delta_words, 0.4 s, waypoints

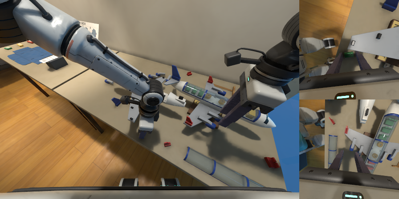R 259 300 183, 0 100 0, 49 0 87, 45. L -36 458 206, -17 98 1, 4 0 100, 53. Base. Head 0 49. Camera 476, 0 75 66, 100 0 0

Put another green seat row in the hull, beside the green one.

R right 0 L right 0 tipaway 0 close 23 B500500500 E500500
